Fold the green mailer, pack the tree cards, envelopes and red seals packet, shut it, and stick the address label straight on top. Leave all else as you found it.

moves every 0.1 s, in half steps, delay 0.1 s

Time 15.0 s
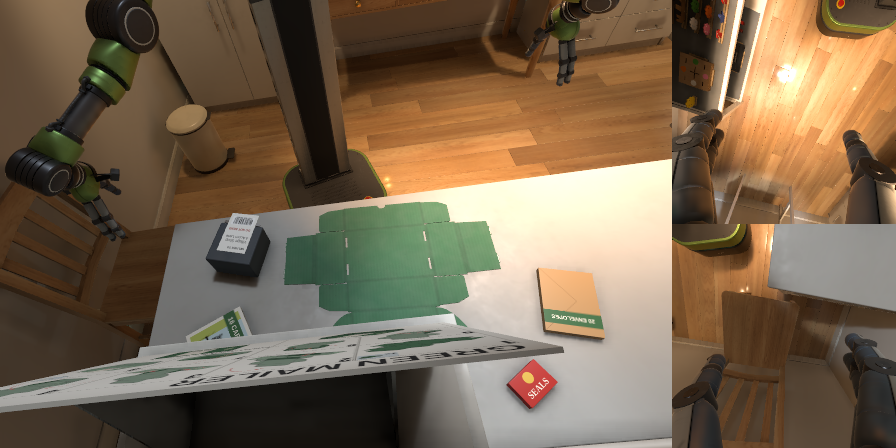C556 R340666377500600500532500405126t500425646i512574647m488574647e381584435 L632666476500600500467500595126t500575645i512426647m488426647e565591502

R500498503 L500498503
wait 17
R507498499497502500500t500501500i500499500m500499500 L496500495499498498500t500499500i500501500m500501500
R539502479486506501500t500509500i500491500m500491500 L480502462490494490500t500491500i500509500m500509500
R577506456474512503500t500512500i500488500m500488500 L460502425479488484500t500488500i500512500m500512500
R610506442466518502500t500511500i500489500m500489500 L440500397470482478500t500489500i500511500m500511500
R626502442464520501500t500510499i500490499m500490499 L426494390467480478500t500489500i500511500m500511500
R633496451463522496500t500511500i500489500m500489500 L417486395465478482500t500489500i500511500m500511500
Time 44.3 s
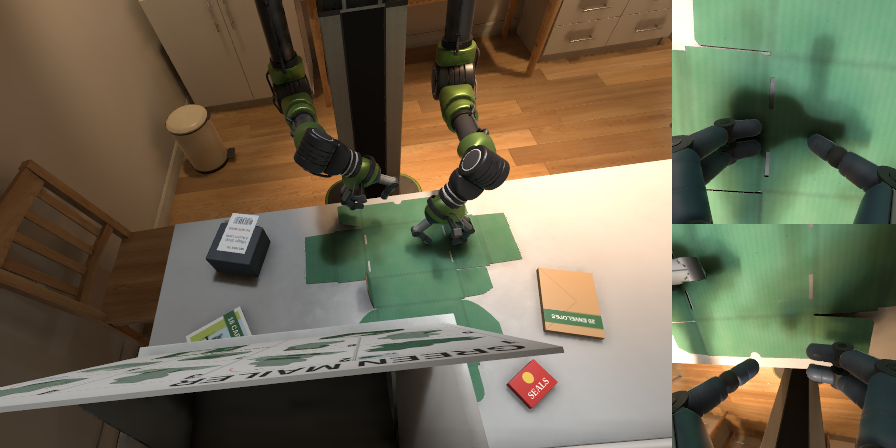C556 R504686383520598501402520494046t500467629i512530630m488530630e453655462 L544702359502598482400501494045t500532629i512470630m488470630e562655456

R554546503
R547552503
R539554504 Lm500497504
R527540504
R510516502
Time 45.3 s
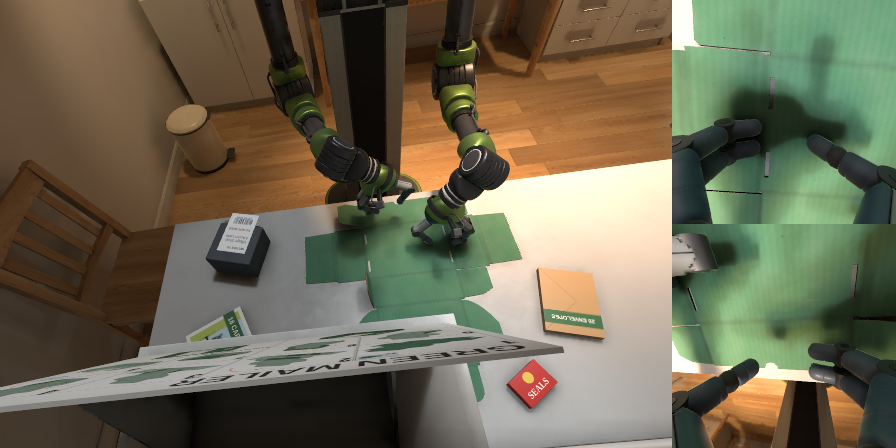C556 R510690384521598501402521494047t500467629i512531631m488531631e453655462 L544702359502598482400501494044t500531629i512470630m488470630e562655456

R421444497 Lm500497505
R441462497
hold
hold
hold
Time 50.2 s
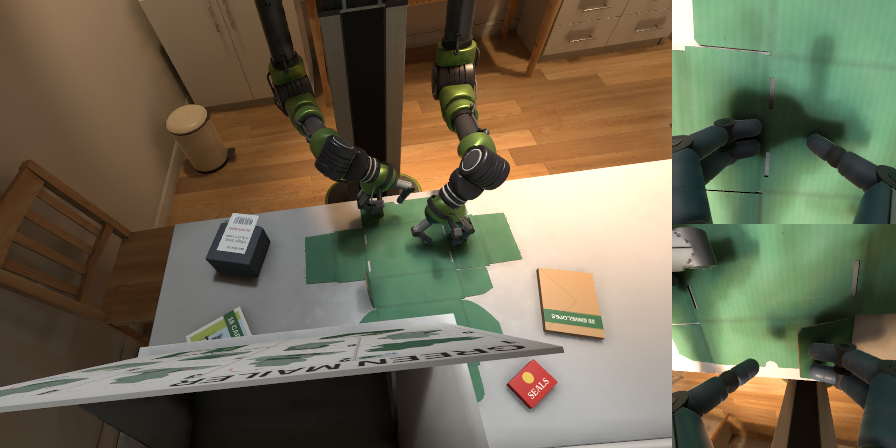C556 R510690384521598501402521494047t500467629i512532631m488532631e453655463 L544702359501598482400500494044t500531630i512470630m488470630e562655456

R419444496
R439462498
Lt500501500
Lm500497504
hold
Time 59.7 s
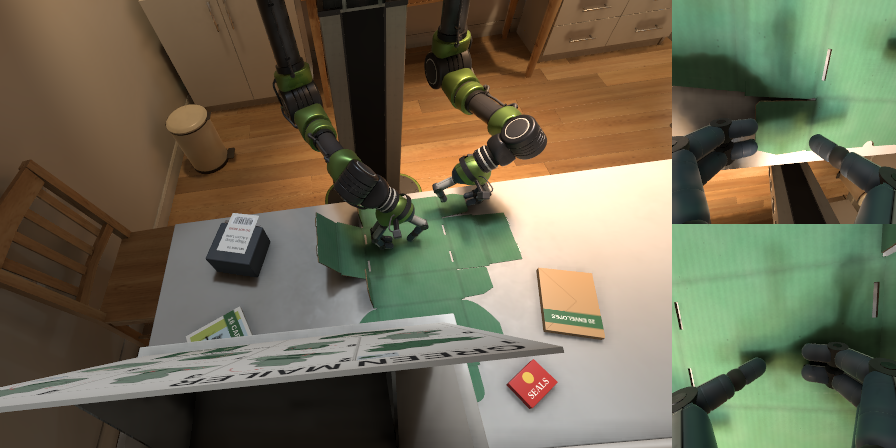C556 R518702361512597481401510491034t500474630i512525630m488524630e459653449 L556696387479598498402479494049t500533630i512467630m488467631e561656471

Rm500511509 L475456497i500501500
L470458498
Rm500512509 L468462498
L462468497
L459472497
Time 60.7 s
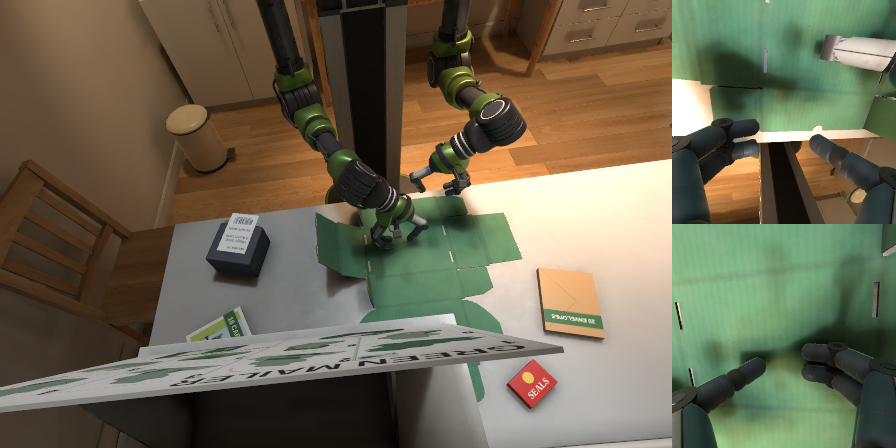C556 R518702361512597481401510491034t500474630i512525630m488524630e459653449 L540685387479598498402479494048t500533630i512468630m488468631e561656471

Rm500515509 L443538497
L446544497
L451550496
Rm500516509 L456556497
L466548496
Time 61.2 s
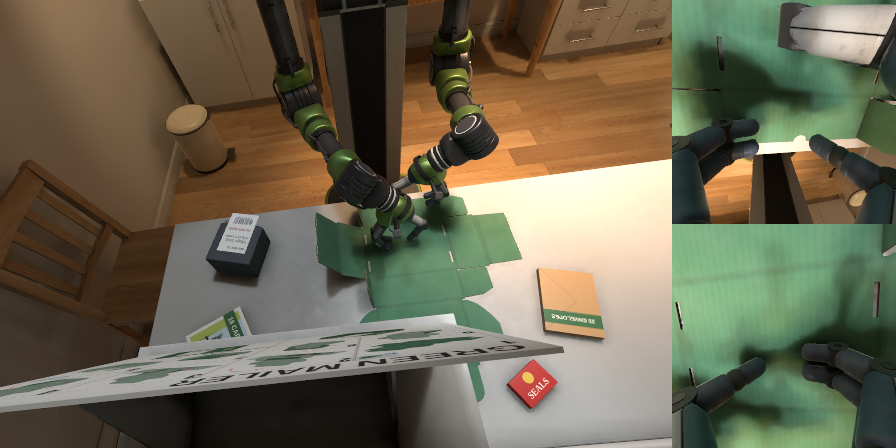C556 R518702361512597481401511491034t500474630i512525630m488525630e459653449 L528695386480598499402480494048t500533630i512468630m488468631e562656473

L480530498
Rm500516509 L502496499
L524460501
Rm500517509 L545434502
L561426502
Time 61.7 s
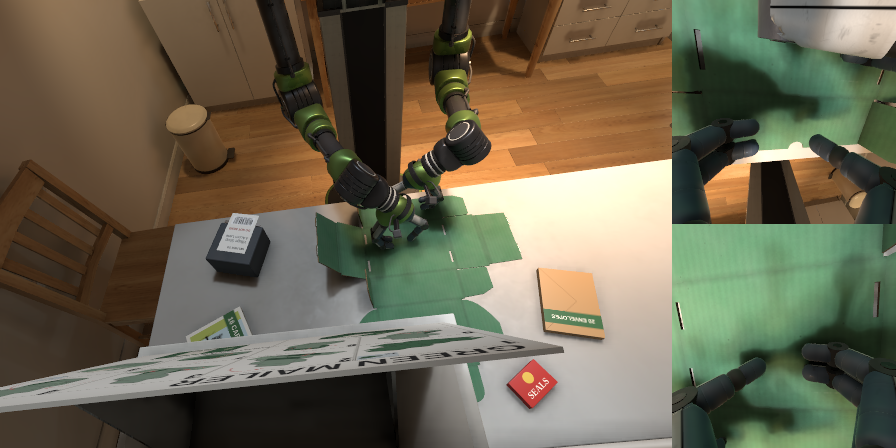C556 R519702361512597481401511492034t500474630i512525630m488525630e459653449 L529693386479598498402479494048t500533630i512468630m488468631e562656473

L574430502
L582438503
L572452503
hold
Rm500517509 L520490502
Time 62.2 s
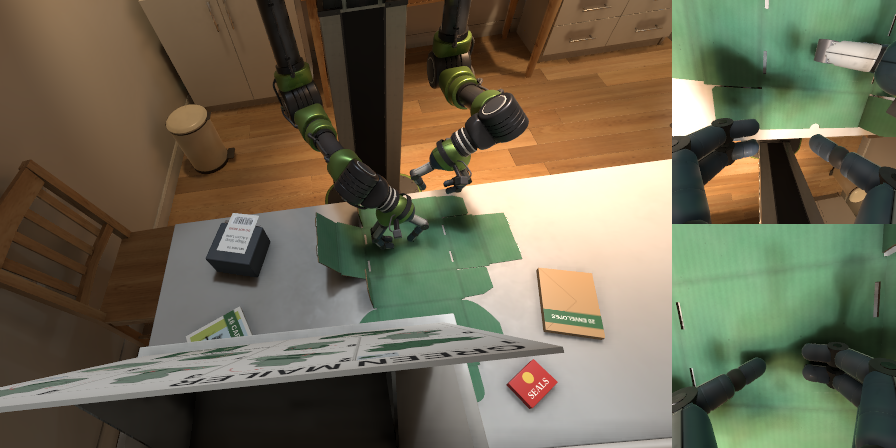C556 R519702361512597481401511492034t500474630i512525630m488525630e459653449 L544681387479598498402479494048t500533630i512468630m488468631e562656470

hold
hold
L499500498
Rm500518509
hold
L499500498
L497500497
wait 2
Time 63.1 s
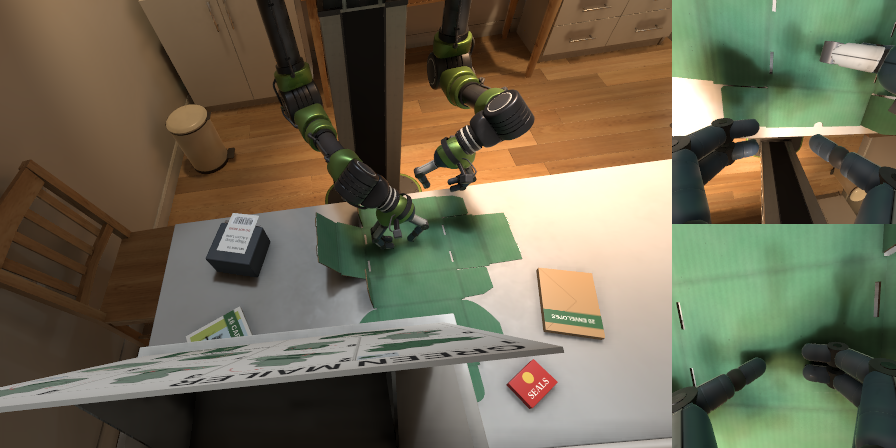C556 R519702361512597481401511492034t500474630i512525630m488525630e459653449 L544681386479598498402479494048t500533630i512468630m488468631e562656470

hold
L531516500
L564532502
L586546505
L583554505
Rm500518508 L557566503
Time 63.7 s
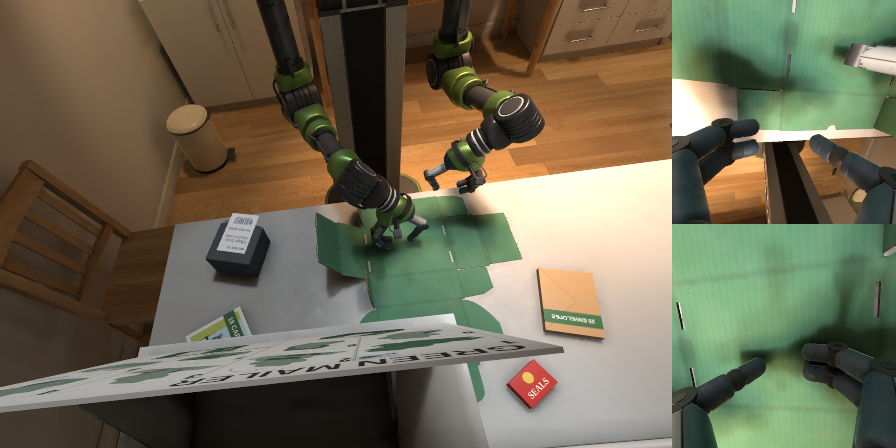C556 R519702361512597481401511492034t500474630i512525630m488525630e459653449 L554686387479598498402479494048t500533630i512468630m488468631e561656470

L527578501
L503576500
L493564501
L484538500
L479518499
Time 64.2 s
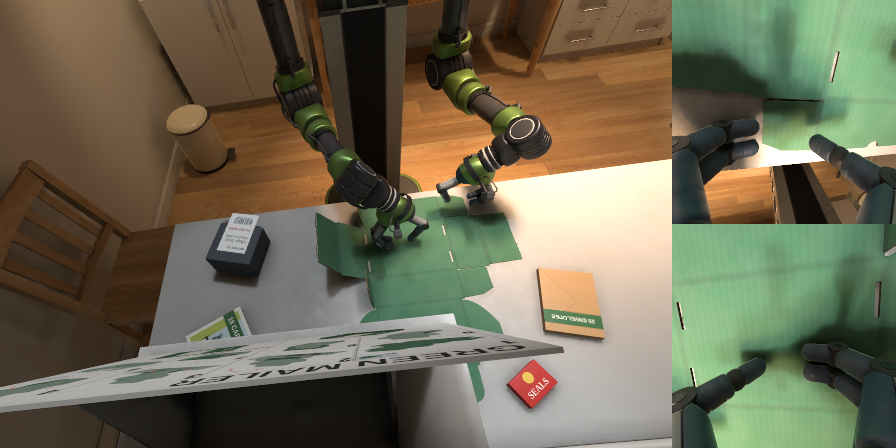C556 R519702361512597481401511492035t500474630i512525630m488526630e459653449 L559701387479598499402479494048t500533630i512468630m488468631e561656471

L480496498
L487480497
L489468499
L486458499
L480456498i500504499m500504499
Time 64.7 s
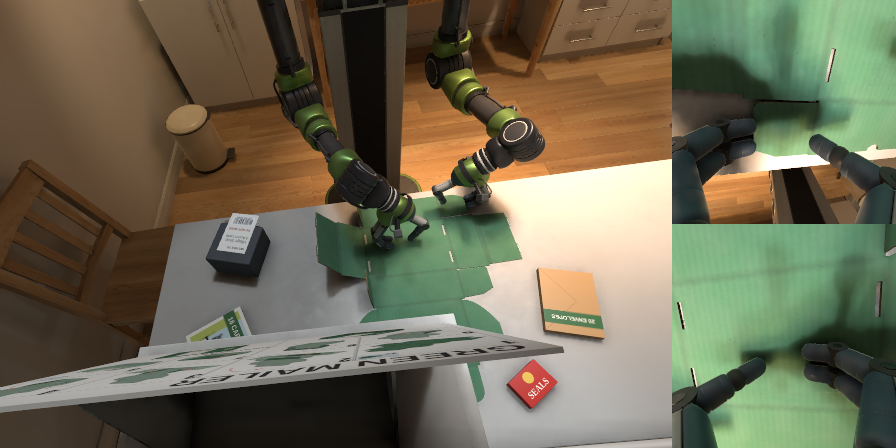C556 R519702361512597481401511492035t500474630i512525630m488527630e459653449 L556699387479598498402479494051t500533630i512465631m488465631e561656471

Rm500516509 L475456497i500505499m500505499
L469458497m500506499
L463460496i500506499
L459464497i500506499m500507499
L453470497i500506499
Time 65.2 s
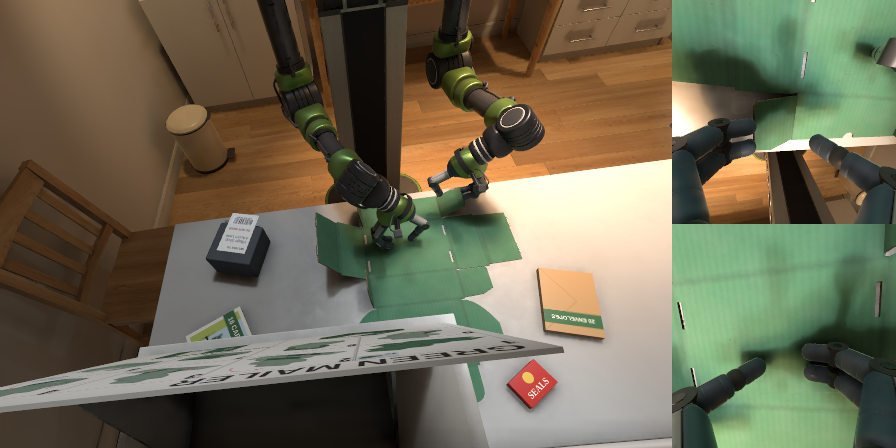C556 R519702361512597480401511491035t500474630i512525630m488526630e459653448 L552689387480598498402480494050t500533630i512466630m488466630e561656471

Rm500515509 L451476496i500505500
L445482496m500504500
L442494495
L439508495i500500501m500500501
L439522495i500499501
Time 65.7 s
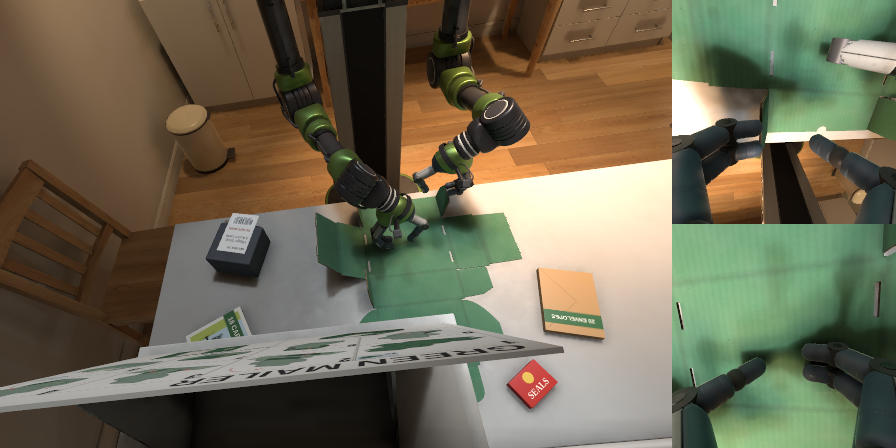C556 R519702361512597480401511492034t500474630i512525630m488525630e459653449 L541685386480598498402480494044t500533630i512473629m488473629e561656471

L441536497i500497502m500497502
Rm500517509 L443548497i500495503m500495503
L446556497i500493503m500493503
L453554497i500497500m500496501
L460554499i500498500m500497501
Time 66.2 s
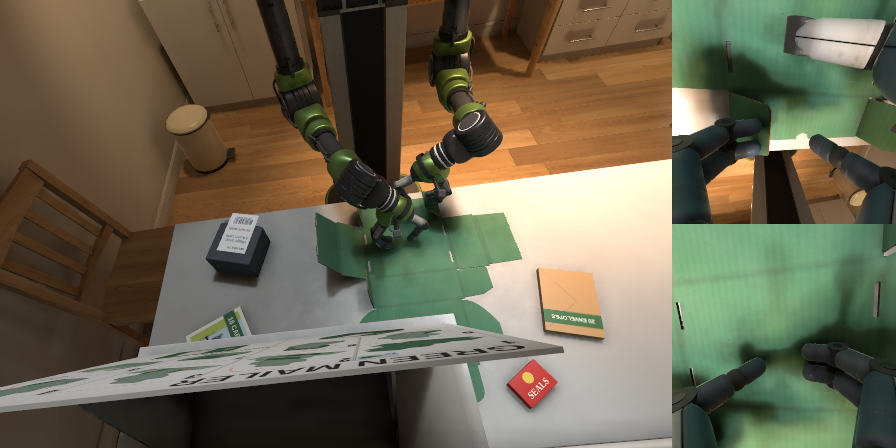C556 R519702361512597481401511492034t500474630i512525630m488525630e459653449 L529693385480598499402480494047t500533630i512469631m488469631e562656472

L473540499m500498500
L489516499
L513476500
L534444501
L554428503
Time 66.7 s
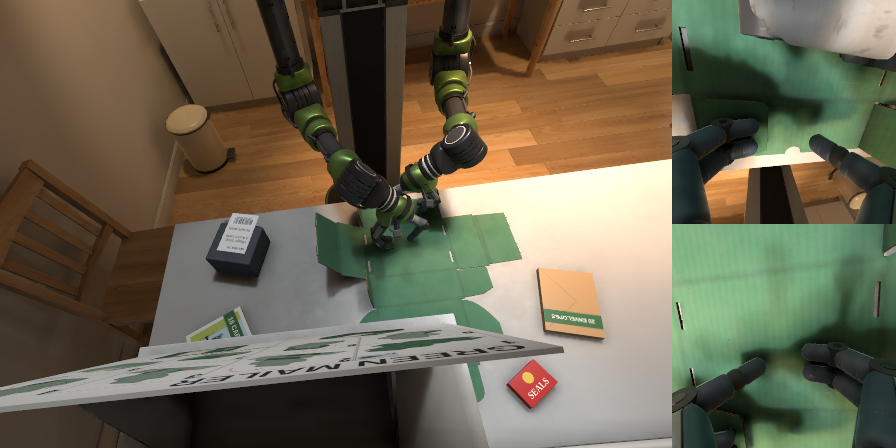C556 R519702361512597481401511492034t500474630i512525630m488525630e459653449 L527697385479598499402479494049t500533630i512468631m488467631e562656472

L567428503m500501500
Rm500518509 L578436504
L581444504
L559464503
L532482502
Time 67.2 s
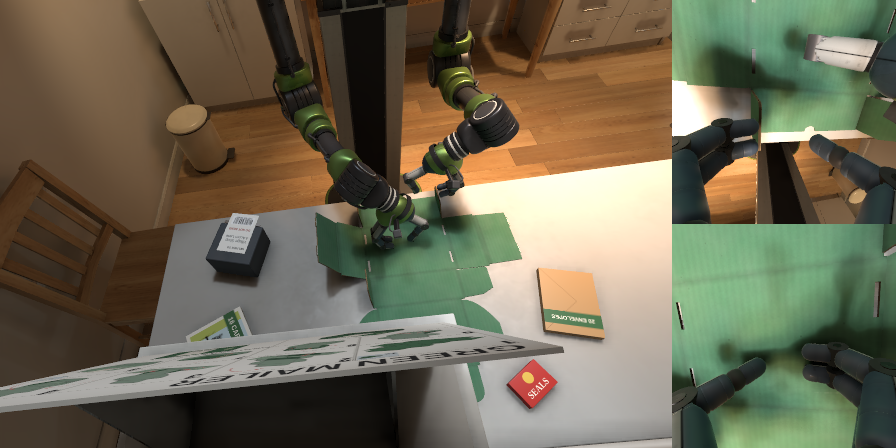C556 R519702361512597481401511492034t500474630i512525630m488525630e459653449 L540684386479598498402479494048t500533630i512468631m488468631e562656471

hold
hold
hold
L499500498
L502500493
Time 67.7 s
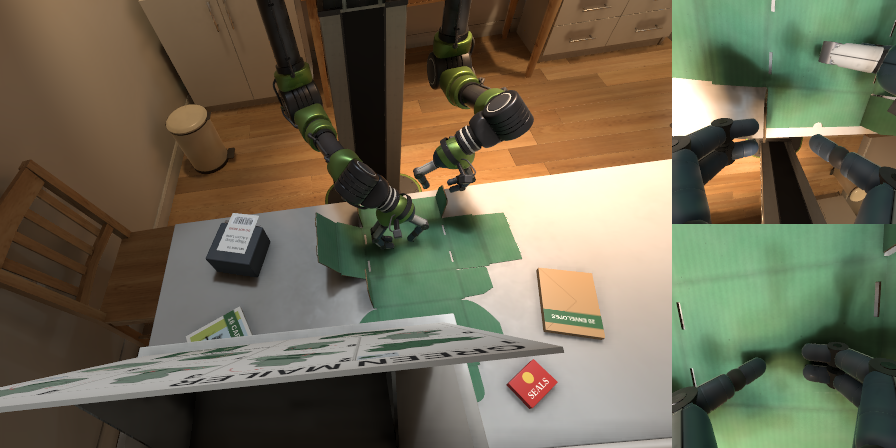C556 R519702361512597481401511492035t500474630i512525630m488526630e459653449 L544681386479598498402479494048t500533630i512468631m488468631e562656470

L523502468496500501500
L549504440492500499500
L566508416489500499500
L570510405489500499500
L560516400
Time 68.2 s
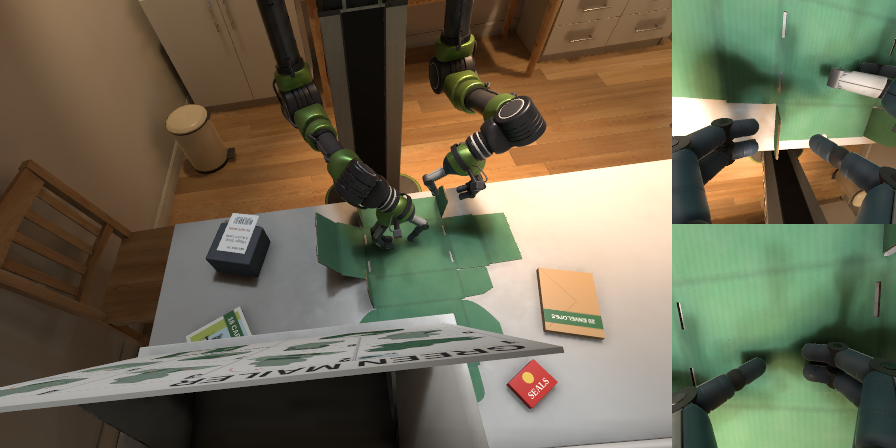C556 R519702361512597480401511492035t500474630i512525630m488526630e459653448 L550682379479598495402479495048t500533630i512468631m488468631e563655463

L548522394499500498500
L536530389504500499500
L529534386507500499500
L525536387507498499500
L520540388507498499500
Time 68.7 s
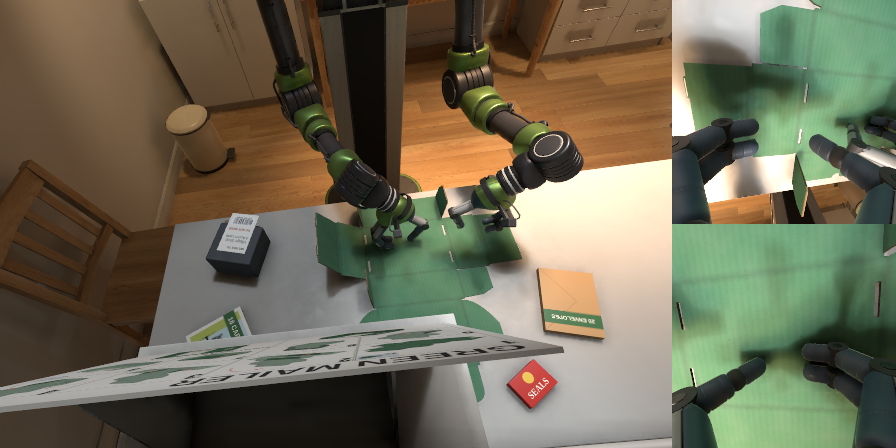C556 R519702361512597481401511492035t500474630i512525630m488526630e459653449 L561688354479598495402479495048t500533630i512468631m488468631e570650438

L509548397
L499556410504500499500
L491560435502500499500
L489554458
L484536480
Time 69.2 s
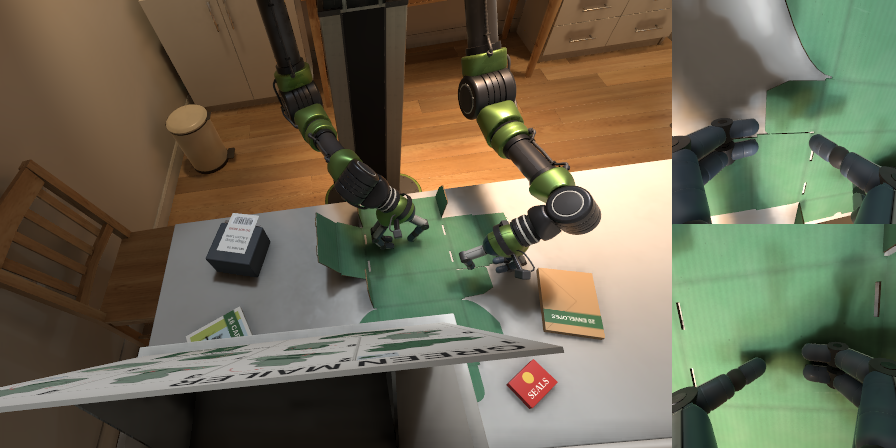C556 R519702361512597481401511492035t500474630i512525630m488526630e459653449 L563698335479598500402479494048t500533630i512468631m488468631e573641420

L481516492
L483496498
L490482500
L490468500i500501499m500501499
L487460500i500502499m500502499
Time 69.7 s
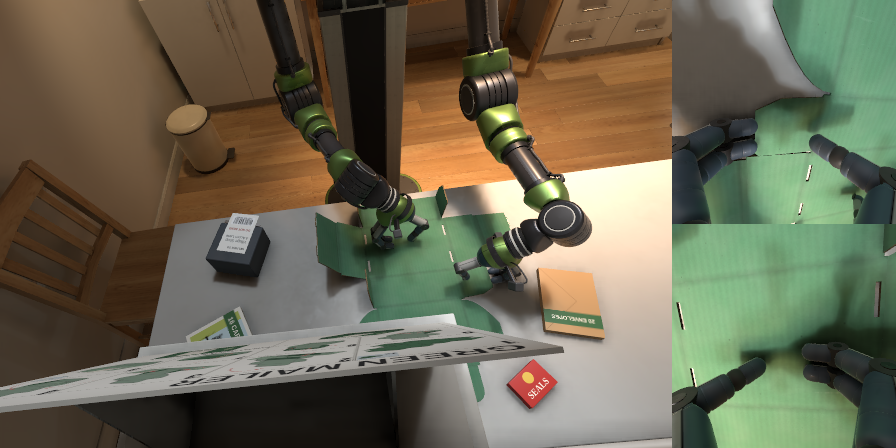C556 R519702361512597481401511492035t500474630i512525630m488526630e459653449 L560701333479598499402479494050t500533630i512466631m488466631e572641419

L482454499i500503499m500503499
L476454499
L469456500i500504499m500504499
L463460499m500504499
L460466499i500504499m500504499
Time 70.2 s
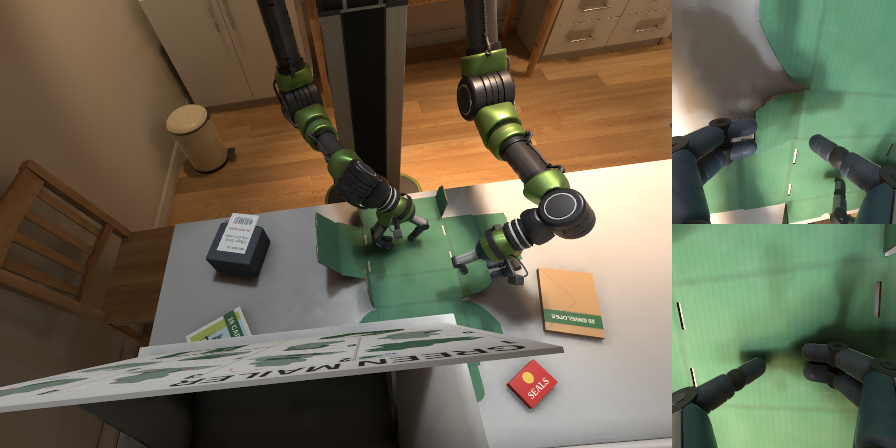C556 R519702361512597481401510492035t500474630i512525630m488526630e459653449 L557691333480598498402479494050t500533630i512467631m488466631e570641420

L456470500i500504499m500504499
L450476499
L446482497m500503500
Rm500517509 L442494498
L438506496i500501501m500501501
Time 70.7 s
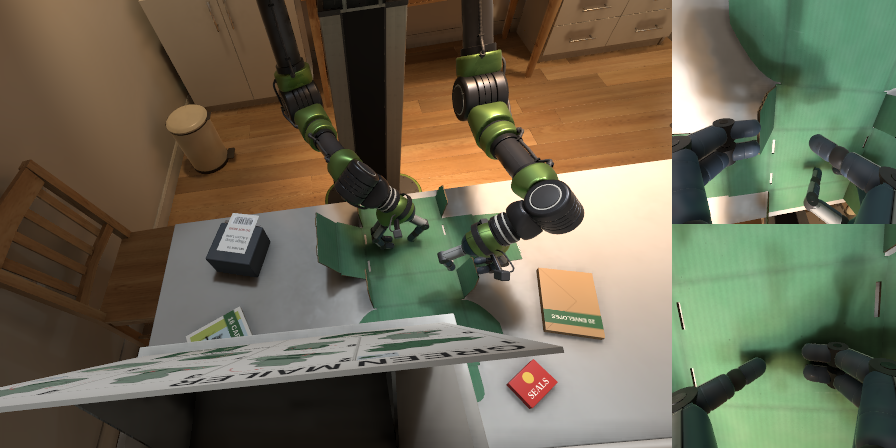C556 R519702361512597481401511492035t500474630i512525630m488526630e459653449 L547685332480598499402480494046t500533630i512470629m488470629e566641420

L438522496i500500501m500500501
L439536498i500498502m500498502
L443548497i500496503m500496503
L448556499i500493504m500493504
L452556498i500497501
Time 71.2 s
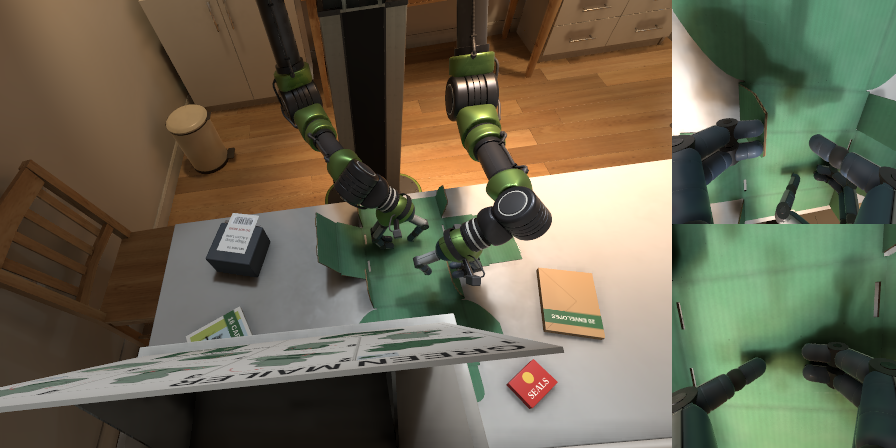C556 R519702361512597481401511492034t500474630i512525630m488525630e459653449 L535690332480598499402480494046t500533630i512470631m488470631e562641419

L460554499i500498500m500498500
L472540500i500499499
L489516499i500500499m500500499
L513478500
L535444502
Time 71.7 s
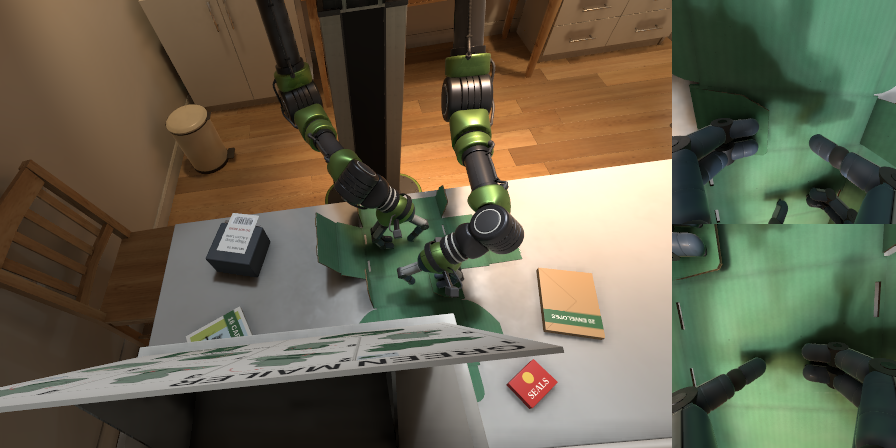C556 R519702361512597481401511492034t500474630i512525630m488525630e459653449 L529698331479598499402479494048t500533630i512468631m488468631e560641419

L555428504
L568426504
L576436505
L578444504
L559462503
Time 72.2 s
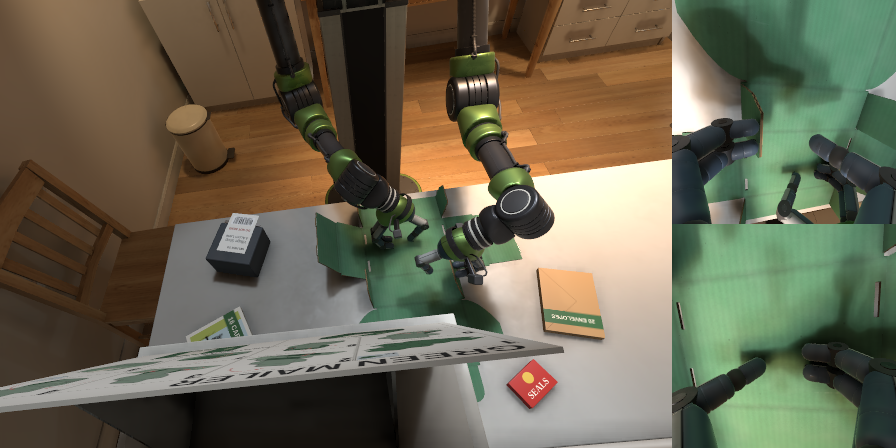C556 R519702361512597481401511492034t500474630i512525630m488525630e459653449 L541685332479598498402479494048t500533630i512468631m488468631e565642420

hold
hold
hold
hold
hold
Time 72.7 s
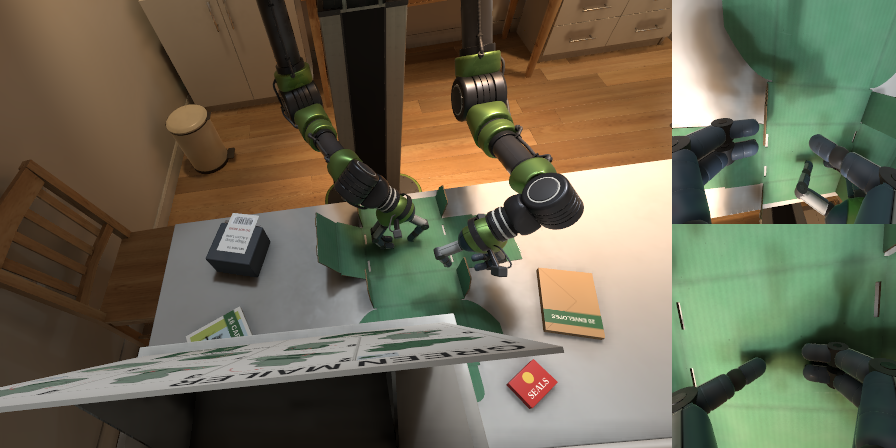C556 R519702361512597481401511492035t500474630i512525630m488525630e459653449 L547681333479598499402479494048t500533630i512468631m488468631e567641419

L497498477487502506500t500496500i500504500m500504500
L493496457473502511500t500491500i500508500m500508500
L491496438463502517500t500494498i500504499m500505499
L491496435461502519500t500498500i500502500m500502500
L491504438464504519500t500495500i500505500m500505500
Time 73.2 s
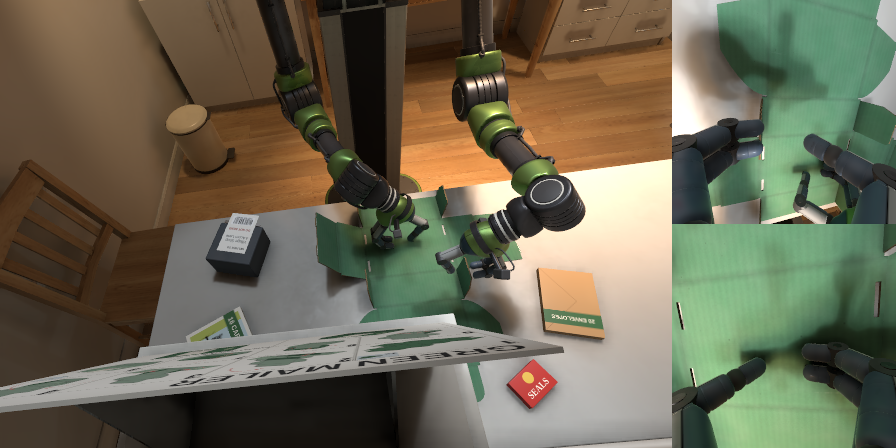C556 R519702361512597481401511492035t500474630i512525630m488526630e459653449 L546680325473595485404472498036t500526629i512474630m488474630e568641419

L488516448469504515500t500496501i500504501
L484540461479502512500i500505500m500505500
L483560475488502507500t500493497i500506498m500505498
L485576491494500505500t500499500i500501500m500501500
L490578503
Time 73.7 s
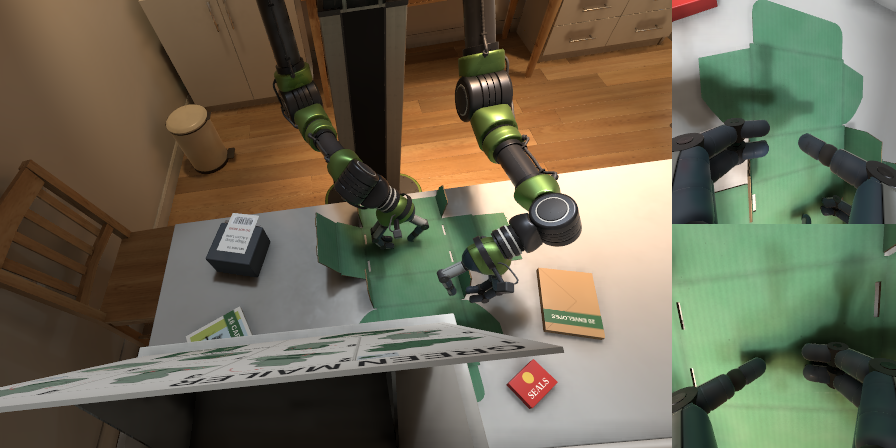C556 R519702361512597481401511492035t500474630i512525630m488526630e459653449 L543687315464588470407464506023t500520628i512480630m488480630e569639416

L494554515498500501500i500499501
L495522522
L497488525
L497470525
L497460528503500500500
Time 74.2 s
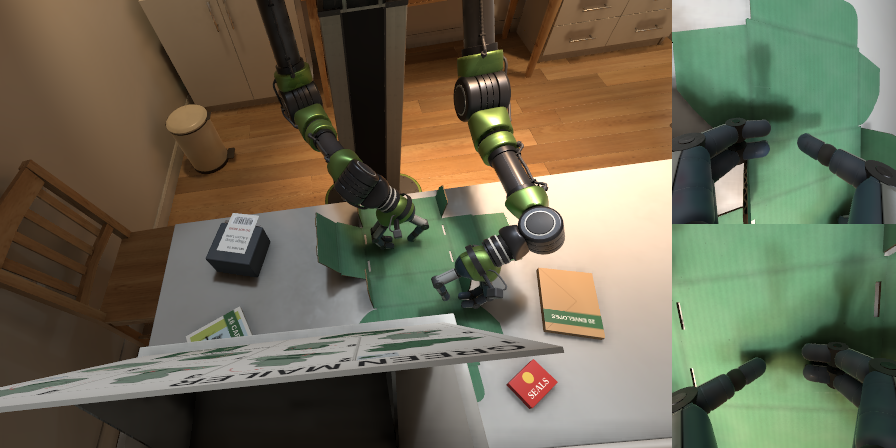C556 R519702361512597481401511492035t500474630i512525630m488526630e459653449 L542694319463587469407463507026t500522629i512479631m488479631e568642420

L498458532
L497460538m500501500
L498464542
L497468547494500499500
L496472549484500500500m500502499
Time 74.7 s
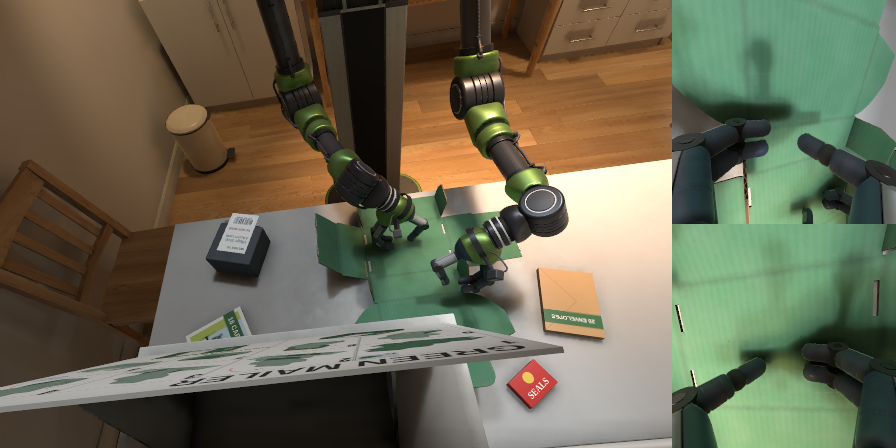C556 R519702361512597481401511492035t500474630i512525630m488526630e459654449 L542685325463587469407463507026t500522629i512479631m488478631e567646427

L494478553474500500500
L497484557468500502500
L495488558466500502500
L497494559464500503500
L497500559463500502500
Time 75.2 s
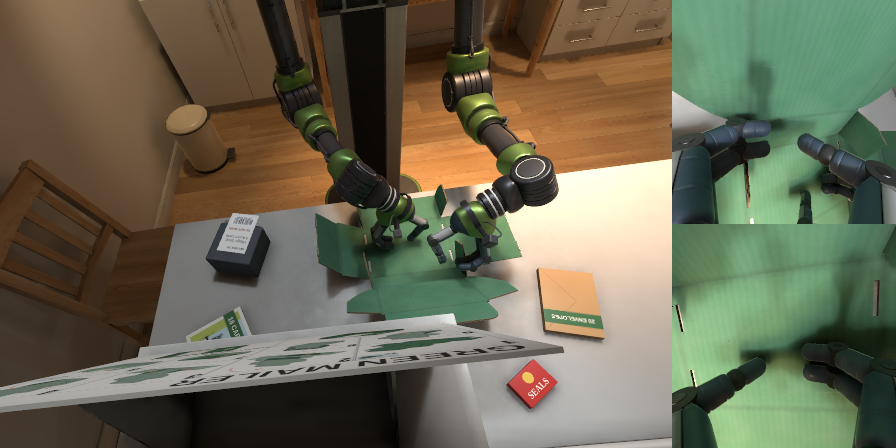C556 R519702361512597481401511492035t500474630i512525630m488526630e459653449 L541680335462580453408465515025t500522629i512479631m488480630e565652445

L497506559461502503500
L495510558461502503500
L496514555463502502500m500499501
L496514539474500503500
hold
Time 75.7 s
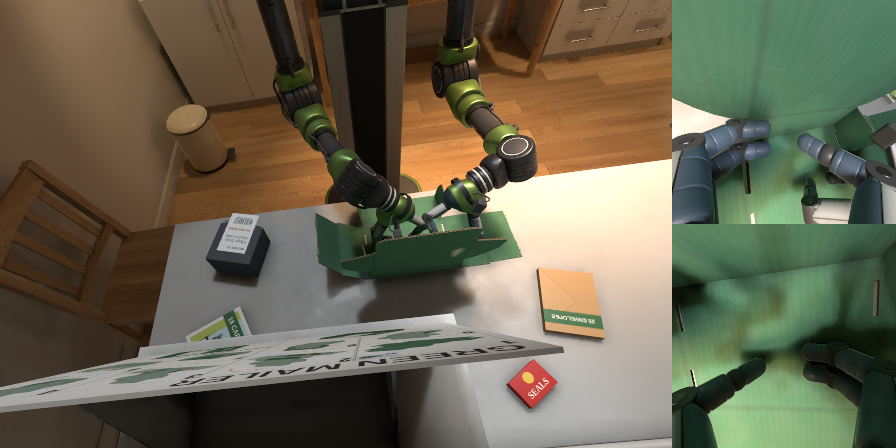C556 R519702361512597481401511492035t500474630i512525630m488526630e459653449 L541680346461563433408470526025t500522629i512479631m488480630e563655465

L499512506m500498501
L498514501
L500516500
Lm500497502
Lm500496503
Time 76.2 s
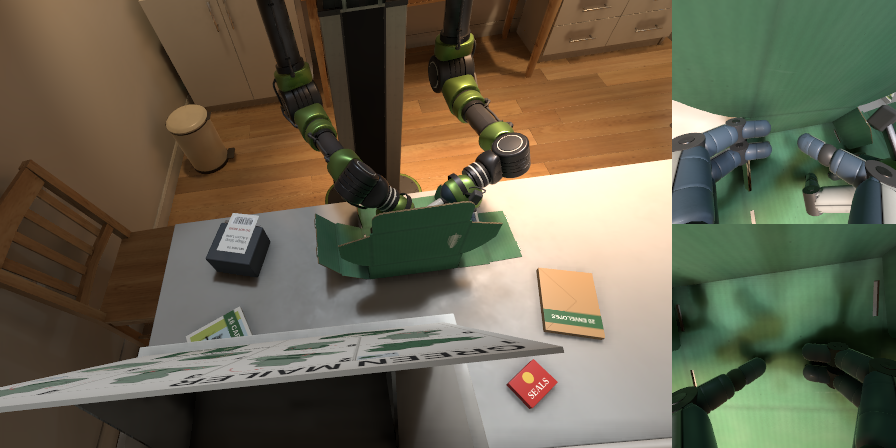C556 R519702361512597480401511492035t500474630i512525630m488525630e459653449 L541681348461560431408471526024t500522629i512479631m488482629e562656466

Rm500518508 Lm500495503
Lm500494503
Lm500493504
R497506503497500497500t500501500m500504503
R499482508496500498500t500506497i500496499m500497500 Lm500492504
R503466526487498500500t500514493i500490496m500490497 Lm500492504
R512456552474494503500t500520488i500484493m500484493 Lm500491504
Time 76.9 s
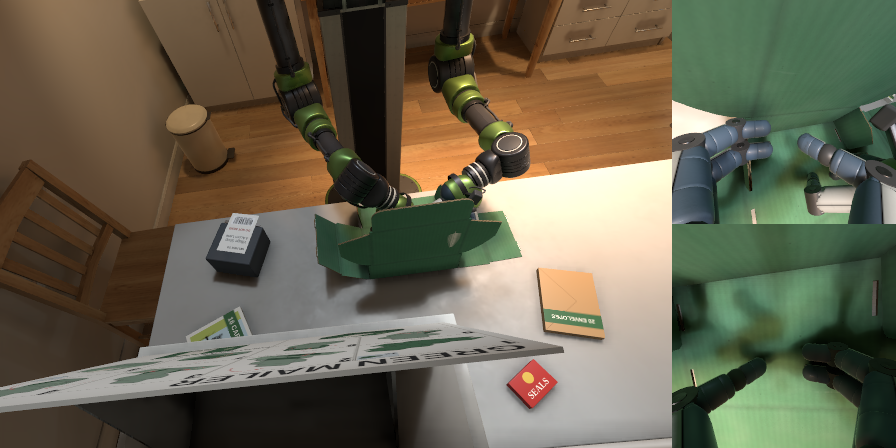C556 R518701362512597480401511491030t500477628i512524630m488525631e459654451 L541681348461561431408471526024t500522629i512479631m488482629e562656467

R515462583463492505500t500516491i500486495m500485494 Lm500490504
R519472606457492504500t500491506i500504503m500504503 L497512500500502503500m500490505
R519482619457494501500 Lm500490505
R520490623458496498500i500509505 Lm500490505
R523494620459496497500
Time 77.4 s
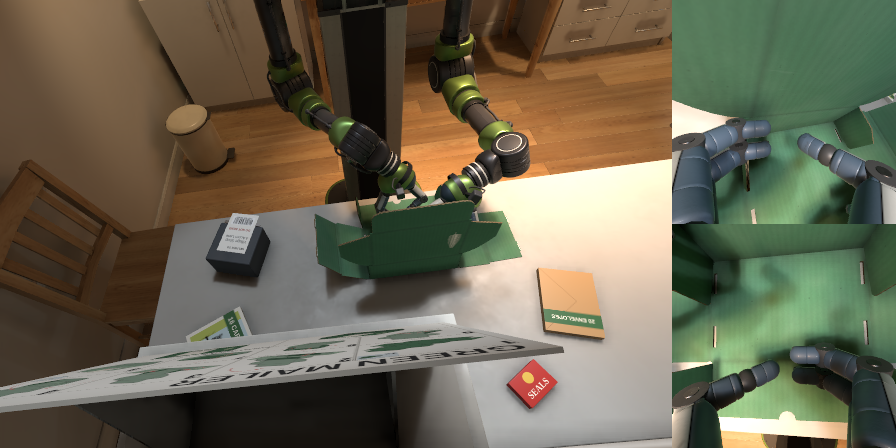C556 R522694380511589455401505485020t500481628i512518629m488519630e446655474 L541681348462561431408472526025t500522629i512479631m488480631e562656466

R529498615459496497500i500502501
R548502595462494497500 Lm500491504
R574508569468494498500
R596512546472494497500
R610516534473496496500 Lm500492503
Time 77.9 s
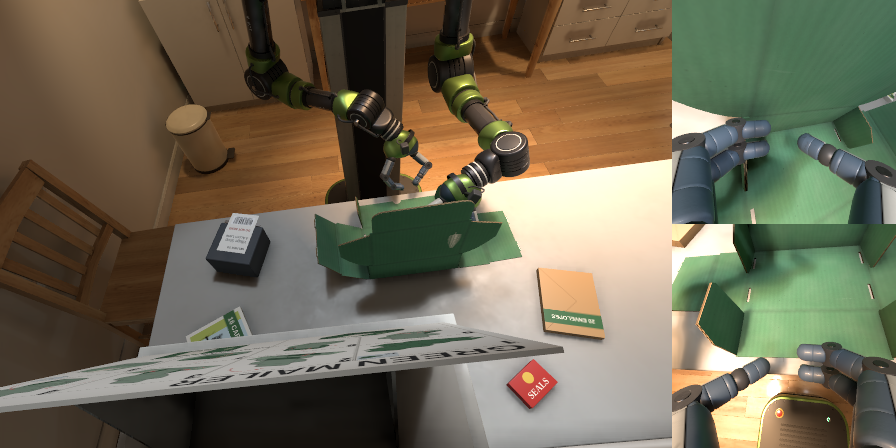C556 R531693400514573433402501481026t500478629i512521631m488521630e433653477 L540681348462561431408472526026t500522629i512479631m488479631e562656466

R611516529473496496500
R605516525475496497500
R586518508480496498500
R555520482
R528516462 Lm500493503
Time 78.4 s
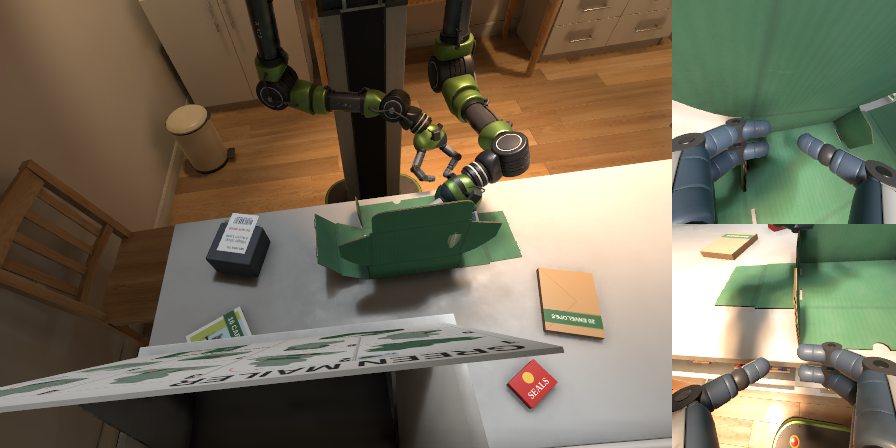C556 R553697404517559421402500479026t500478629i512521631m488521630e445655469 L541681348462561431408472526026t500522629i512479631m488479631e562656466

R509506457499500498500
R503492462499500498500
R500478469496500498500
R502466470
R503462469494500499500 Lm500494503
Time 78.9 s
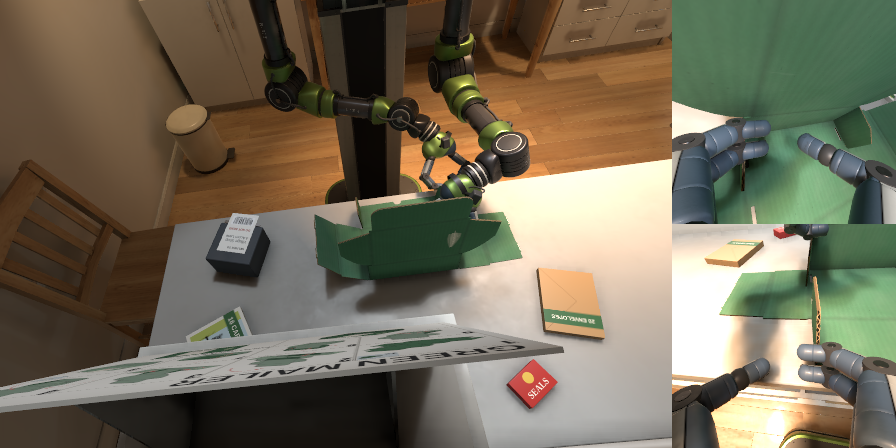C556 R555697397517558420402500479026t500478629i512521630m488521630e448656468 L541681348462561431408472526026t500522629i512479631m488478631e562656466

R502462465494500499500 Lm500495503
R503464462494500499500
R501466460493498498500 Lm500496502
R503468459493494498500
R503470456490490498500i500502502
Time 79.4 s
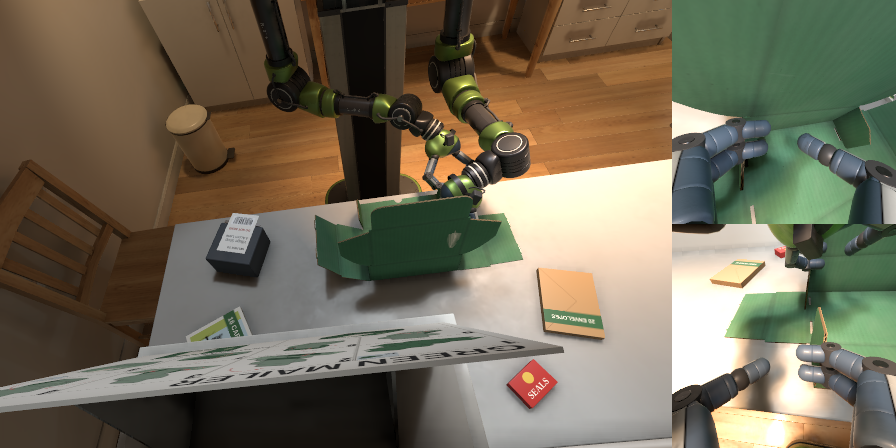C556 R556688390518554418402500478025t500478629i512520630m488520630e450656468 L541681348461561431408472527027t500522629i512479631m488477632e562656466

R503474453490484498500i500501501 Lm500497501
R503480453490478498500m500502502
R503486453489470496500i500500499m500503503 Lm500498501
R503492453486464496500 Lm500498501
R503498453484458493500m500505504
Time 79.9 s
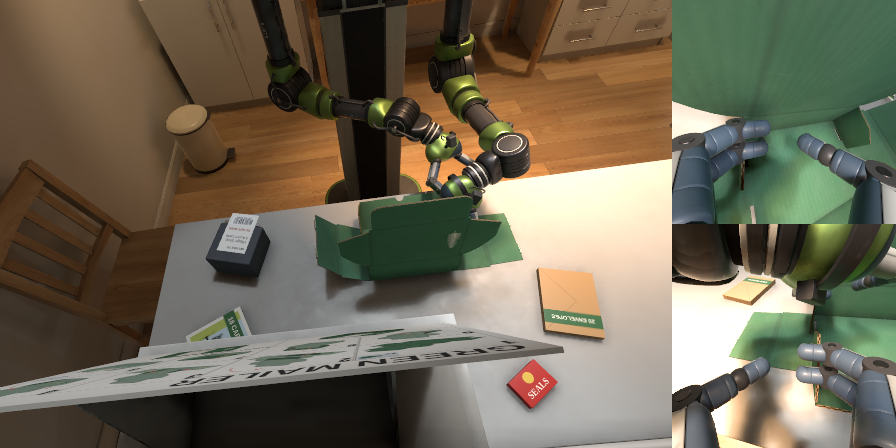C556 R557683383528549417405499468025t500478629i512521631m488518628e450656467 L541681348461561430408472527026t500522629i512479631m488477631e562656466

R505506455485458491500 Lm500499501
R505512455487460490500m500506504
R503516462491470492500m500506504
R500516477495482494500m500505504 Lm500499501
R500516490
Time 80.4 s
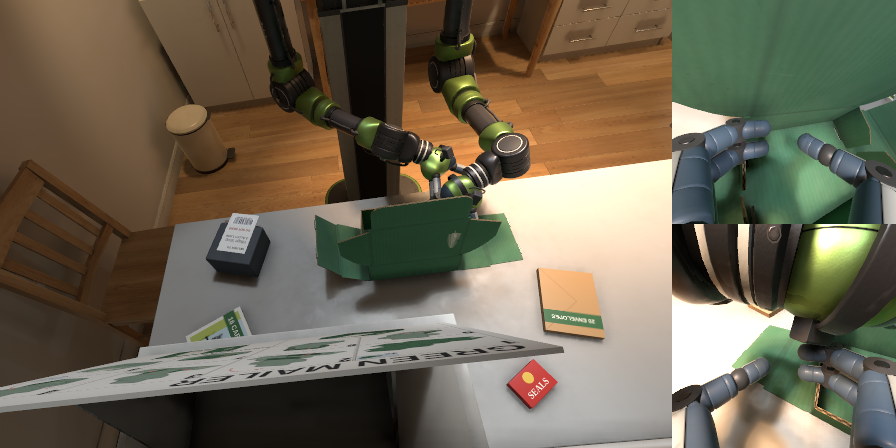C556 R558682373553538424418498442027t500478629i512521630m488522631e453656465 L541681348461561431408472527026t500522629i512479631m488479631e562656466

R499516498 Lm500498501
R498518501
Rm500500499
Rm500499499
hold
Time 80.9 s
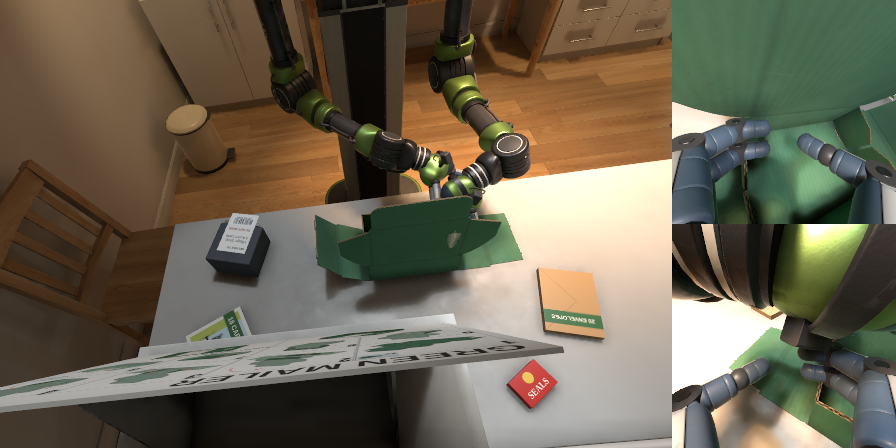C556 R558683372554537425419498441027t500478629i512521630m488523632e453656465 L541681347461561431408472527025t500522629i512479631m488480630e562656466

Rm500499500 Lm500497501
Rm500499500
Rm500498499 L497510503505500503500
L498510507515500503500m500497502
Rm500498500 L499510511529498505500
L498512517538498505500
L497514518542496504500
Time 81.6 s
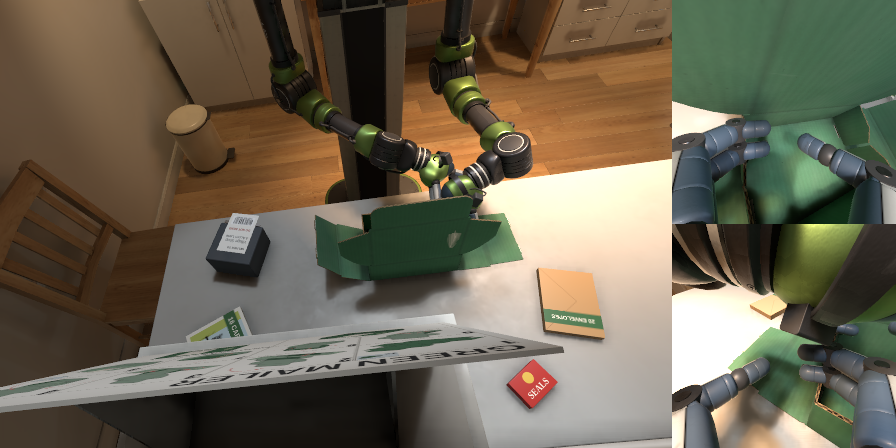C556 R558683372554537425419498441027t500478629i512521630m488522631e453656465 L541682349461568438408468523025t500522629i512479631m488480630e563655464

Rm500498500 L496518521542496502500
L496522521544494498500
L497520518543494496500
L495516517542494494500m500497502
L497514518539496494500
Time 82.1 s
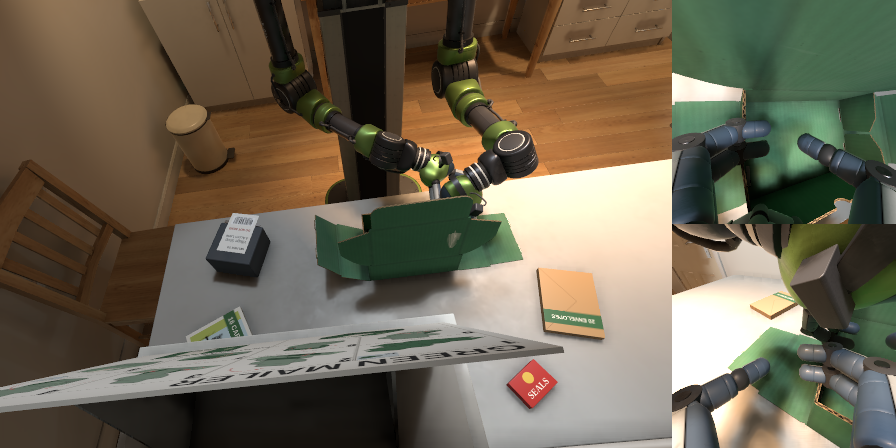C556 R558683372554537425419498441026t500478629i512521630m488522631e453656465 L540685353465585460407465509026t500522629i512479631m488478631e563655458

Rm500497500 L498514520535496495500
L498518523532498495500m500500499
L496520524527498496500m500502499
L498516517519498498500i500498502m500502499
L497514513
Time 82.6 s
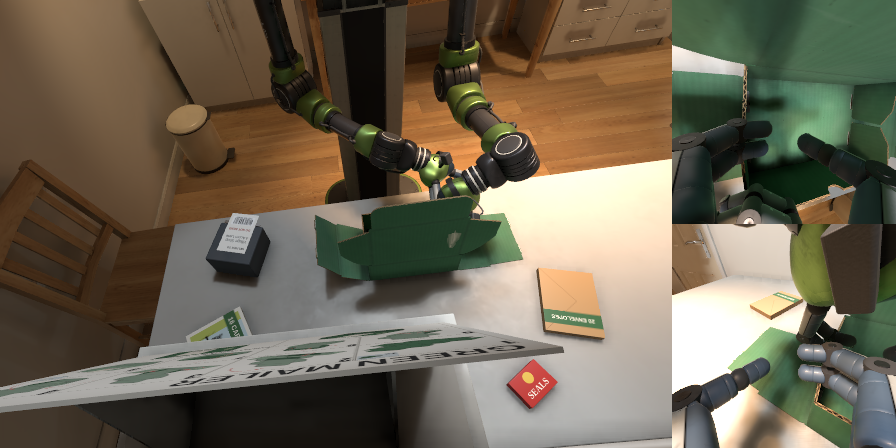C556 R558683372554537425419498441026t500478629i512521630m488521630e453656465 L540687357470592477405469501025t500522629i512481630m488479631e564654454

Li500497502m500501500
Rm500499501
hold
hold
Rm500500501 Li500496502
R499508506t500491500i500508500m500510501 Lm500500501
